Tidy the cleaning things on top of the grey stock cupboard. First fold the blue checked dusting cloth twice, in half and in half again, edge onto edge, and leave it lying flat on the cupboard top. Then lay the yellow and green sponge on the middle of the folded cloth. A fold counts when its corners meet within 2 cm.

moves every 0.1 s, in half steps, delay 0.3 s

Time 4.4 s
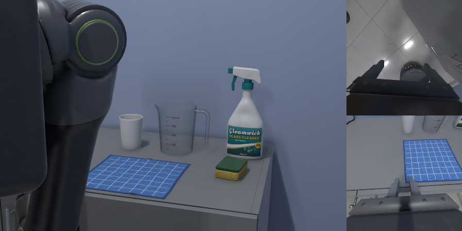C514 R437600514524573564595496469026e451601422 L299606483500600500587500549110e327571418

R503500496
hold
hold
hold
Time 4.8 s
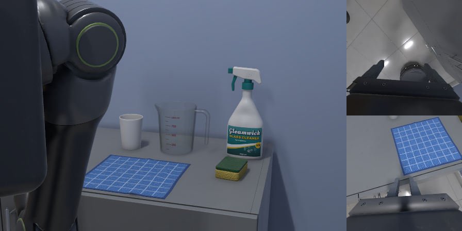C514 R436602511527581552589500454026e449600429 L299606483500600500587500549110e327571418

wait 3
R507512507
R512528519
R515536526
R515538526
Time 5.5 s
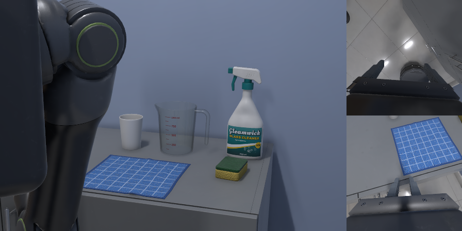C514 R436603511527581552589500454026e449600429 L299606483500600500587500549110e327571418

R512536521500500502500
R510530518
R509522514
R508516510502500500493
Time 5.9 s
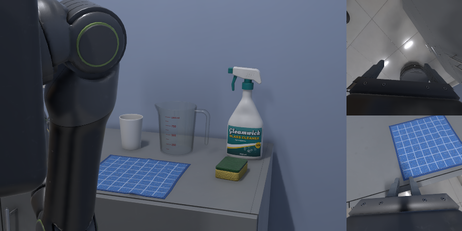C514 R439611517527581552589499454026e456601432 L299606483500600500587500549110e327571418

R505508503
R507506497498500500487
R509506496498500500500
R509506496500500500482
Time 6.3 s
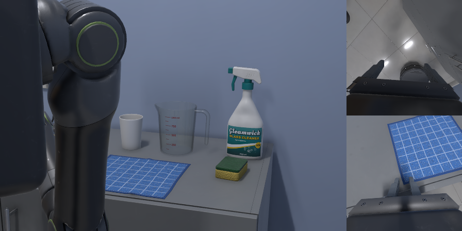C514 R441615520527580553589500454026e461601434 L299606483500600500587500549110e327571418

R509506496 L502498498
R507506495498500502495
R509506494
hold
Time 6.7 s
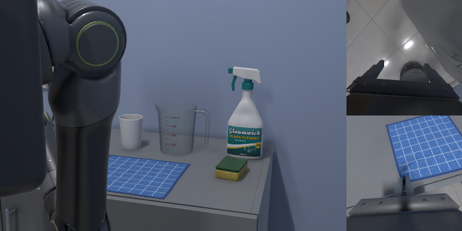C514 R442615519527580553589500454007e462602434 L299606483500600500587500549110e327570418

R507506495
hold
hold
hold
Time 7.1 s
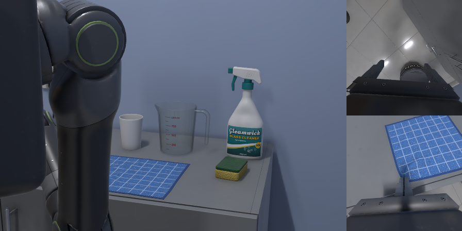C514 R443615519527581553589500454001e463602433 L299606483500600500587500549110e327571418

R509490494500498508500
R518472491501494516500
R533448490496488520500
R544436486490484518500
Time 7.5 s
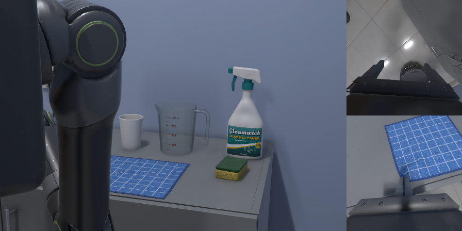C514 R443615518526581553589501454001e464602433 L299606482500600500587500549110e327571418

R546440485482482519500
R544452485474480519500
R546458483472478519500
R549466481469478520500
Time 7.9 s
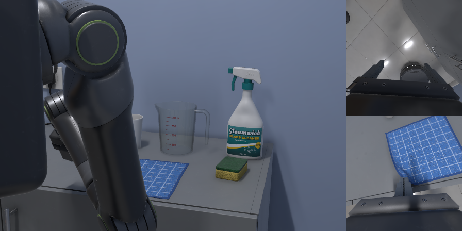C514 R451604516509586550592512462001e482599441 L299606483500600500587500549110e327571418

R551472478465478521500
R556476475462474525500
R563484472457472530500
R569494473456470534500
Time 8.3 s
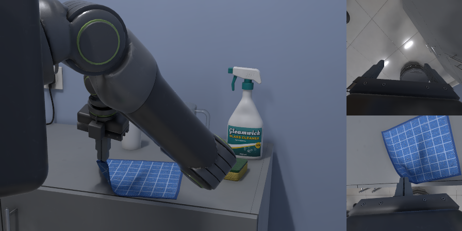C514 R461596513490595530595518474001e519577458 L299606483500600500587500549110e327571418

R574508476457472538500
R572518478464474537500
R555524481473480531500
R536522483483486521500
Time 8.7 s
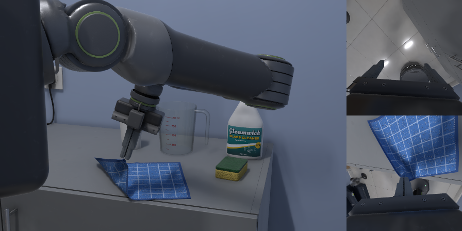C514 R476594508466594495593533487001e544539459 L299606483500600500587500549110e327571418

R515510489492492511500
R501500494498498502500
hold
R499498496
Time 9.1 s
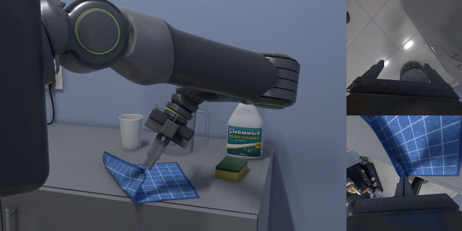C514 R487599505450582473586550491001e546537455 L299606483500600500587500549110e326571418

hold
hold
R501496496
R499496494
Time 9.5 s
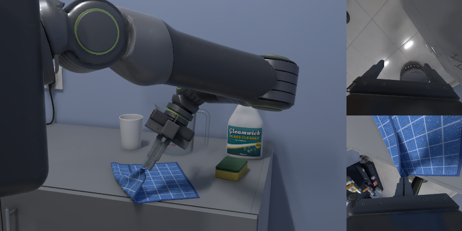C514 R487599505450582473586550491001e546538455 L299606483500600500587500549110e326571418

hold
hold
R503480495502496502500
R510462490505490505500
R525464487507486507500
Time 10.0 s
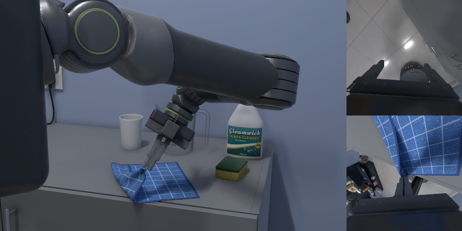C514 R487599504450582473586550491001e546538455 L299606483500600500587500549110e326571418

R538476485506484509500
R548494487508482512500
R551508492508480512500
R548518494508480510500
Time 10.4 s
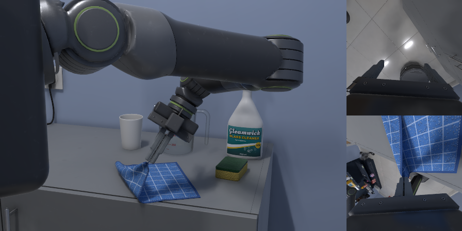C514 R489594503449581472585553498001e549528455 L299606483500600500587500549110e326571418

R544524497508482510500
R537526497507486507500
R531526498505490505500
R517516497504494503500
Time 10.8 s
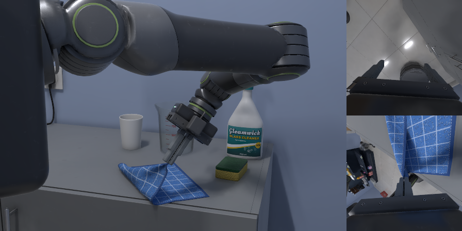C514 R500595502446578469579559513001e550525454 L299606483500600500587500549110e326571418

R505504497
hold
hold
hold
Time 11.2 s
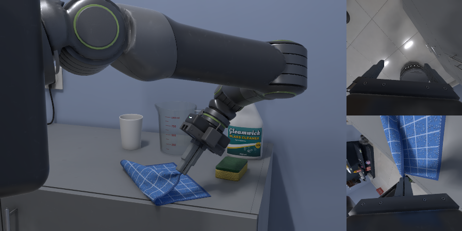C514 R507601502445577467575563521001e549532452 L299606483500600500587500549110e326571418

hold
R506482499502496502500
R514470501504492503500
R526480503507490504500
R534500505509488506500
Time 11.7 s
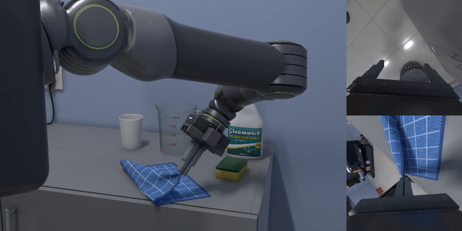C514 R507601502445577467575563522001e549532452 L299606483500600500587500549110e326571418

R534516505509486506500
R532526503509486506500
R528530502509486506500
R524532501509486504500
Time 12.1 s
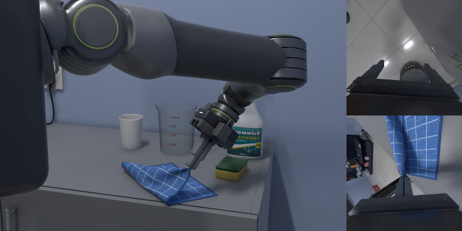C514 R513598504445577467570564531001e549529453 L299606483500600500587500549110e326571418

R520532500507488504500
R517528497505492503500
R511516498
R505504497500498500500
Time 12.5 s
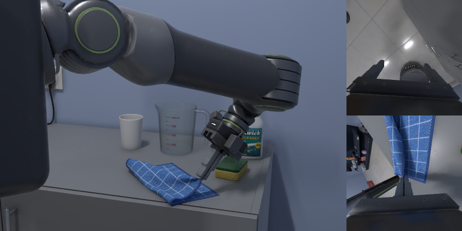C514 R519606505446577466564564543001e547538454 L299606483500600500587500549110e326571418

hold
hold
hold
hold
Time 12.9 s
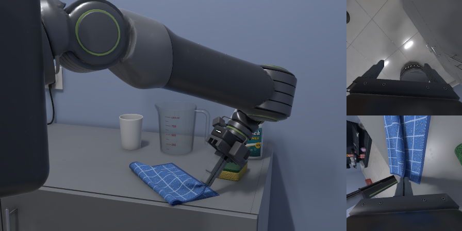C514 R521609505446576465561565545001e545543455 L299606483500600500587500549110e326571418

R498496498
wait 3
R506504501506500499500
R514510503511498498500
R514514501511498498500
R510514500509498498513
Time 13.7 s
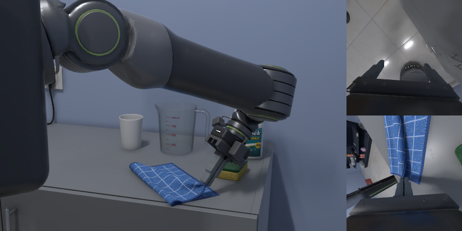C514 R521609505446576465562565545001e545543455 L299606483500600500587500549110e326571418

R506510499
hold
hold
hold
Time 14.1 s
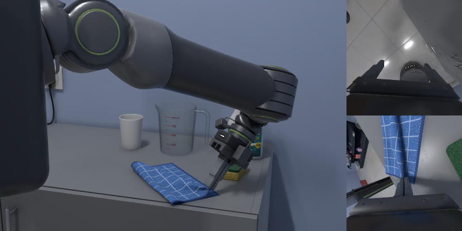C514 R524612506447579470562560550001e545543454 L299606483500600500587500549110e326571418

hold
hold
hold
hold
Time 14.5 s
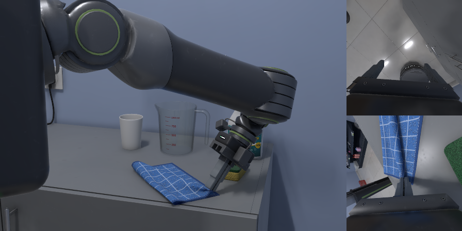C514 R524613507447580470562560551003e545544454 L299606483500600500587500549110e326571418

hold
R508480502
R516458511502500498510
R511438525503498495500
R496426538506496493500
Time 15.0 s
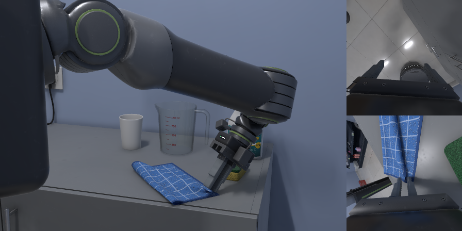C514 R525612507447579470562560551014e545544454 L299606483500600500587500549110e326571418

R469432553506494489500
R444448562507492485500
R429468567509490484500
R423480568510490482500
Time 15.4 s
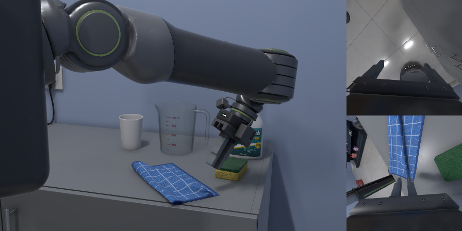C514 R526599514452583472563556554017e546536458 L299606483500600500587500549110e326571418

R423490568510490482500
R421498566509490484500
R422508564507492485500
R429518559507492487500
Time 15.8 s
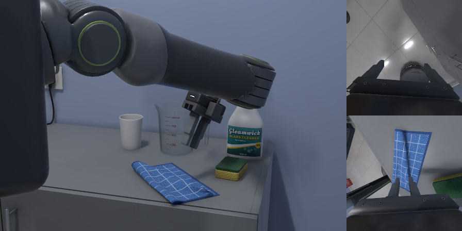C514 R510593530465590474566543562024e538540469 L299606483500600500587500549110e326571418

R446526542506494491500
R469528524504496493500
R488518508
hold
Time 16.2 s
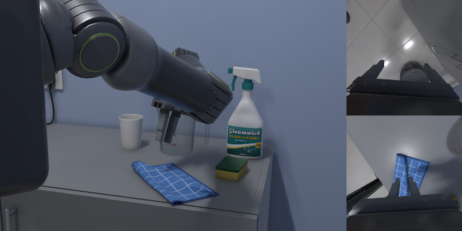C514 R494596544476594477565533568024e519551483 L299606483500600500587500549110e326571417

hold
R499498496
hold
hold
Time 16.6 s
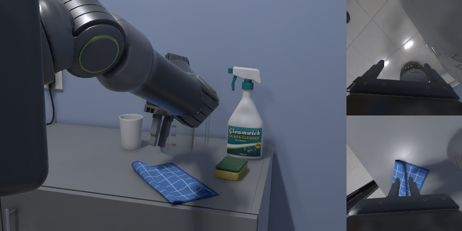C514 R491599546479595477565531569024e512554486 L299606483500600500587500549110e327571417

hold
R499498496
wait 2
R486512497510500492497
R475528495520500482500
R473538494526498475500
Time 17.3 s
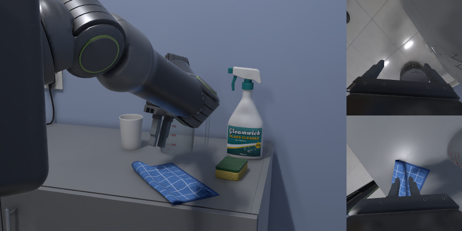C514 R491599546479595477565531569024e512554486 L299606483500600500587500549110e327571417

R476542495528498473500
R482542496522500482500
R491538496512500492500
R496530497
